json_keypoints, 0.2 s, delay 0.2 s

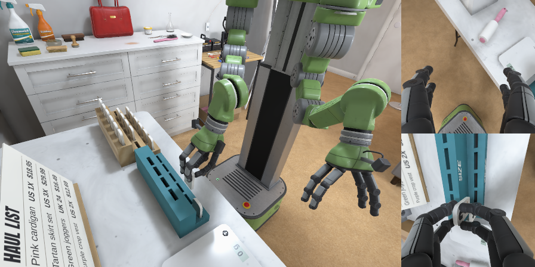R 612 170 143, 39 -3 -92, -91 10 -39, 3, tips 18 -27 148, 18 -7 133, -18 -8 132, -18 -27 148. L 421 490 187, 37 31 -88, 74 -67 8, 126, tips 18 74 147, 18 -74 147, -18 -74 147, -18 74 147. Base. Camera 895 496 611, -54 -59 -60, -77 64 6
{"right": {"points": [564.9, 173.5, 253.0, 622.3, 168.5, 147.1, 601.1, 170.8, 138.1], "thumb": [18.4, -26.5, 148.1], "index": [18.4, -7.3, 133.4], "middle": [-18.4, -7.9, 132.4], "ring": [-18.4, -27.0, 147.6]}, "left": {"points": [377.4, 453.3, 292.2, 475.4, 441.4, 192.3, 367.1, 538.8, 181.2], "thumb": [18.4, 74.0, 146.6], "index": [18.4, -74.1, 146.5], "middle": [-18.4, -74.1, 146.5], "ring": [-18.4, 74.1, 146.5]}, "base": [0.0, 0.0, 0.000]}

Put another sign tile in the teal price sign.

{"right": {"points": [561.3, 178.1, 219.7, 621.4, 170.4, 115.6, 603.4, 171.9, 107.0], "thumb": [18.4, -22.8, 147.4], "index": [18.4, -9.8, 131.6], "middle": [-18.4, -10.5, 130.4], "ring": [-18.4, -24.1, 147.5]}, "left": {"points": [377.4, 453.1, 292.3, 475.4, 441.3, 192.3, 367.0, 538.7, 181.4]}, "base": [0.0, 0.1, 0.000]}
